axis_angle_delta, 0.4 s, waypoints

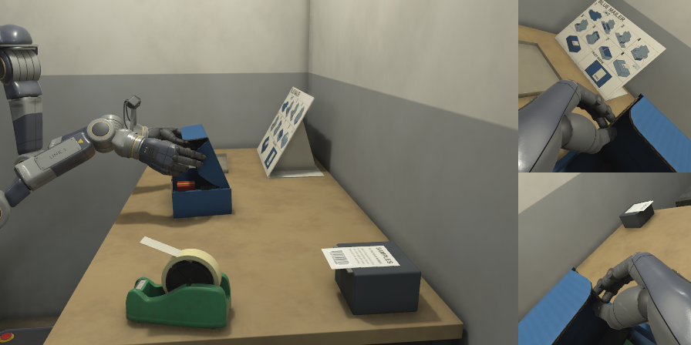R 611 -96 148, 80 45 -39, 50 -87 1, 4, tips 16 37 124, 25 58 127, 6 54 126, -10 42 57, -22 42 51. L 588 106 141, 86 -39 -34, -42 -91 -1, 3, tips 17 -39 124, 24 -58 126, 7 -57 126, -10 -42 56, -22 -42 51. Base. Camera 671 -1208 422, 8 96 -27, 100 -9 -1

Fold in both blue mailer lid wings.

right position: -2.5 0.3 -3.8; rotation: 0.48 -0.68 0.55 6.1; gripper: 0.0; thumb: 0.0 1.1 -0.3; index: -0.3 -1.3 -0.4; middle: -0.1 -0.8 -0.4; ring: 0.0 0.1 -0.1; little: 0.0 0.0 0.0
left position: -1.8 0.1 -4.7; rotation: -0.40 -0.51 -0.76 5.2; gripper: 0.0; thumb: -0.1 -1.1 -0.4; index: -0.2 1.0 -0.3; middle: -0.1 1.0 -0.4; ring: 0.0 -0.1 0.0; little: 0.0 0.0 0.0
base: 0.0 0.0 0.0
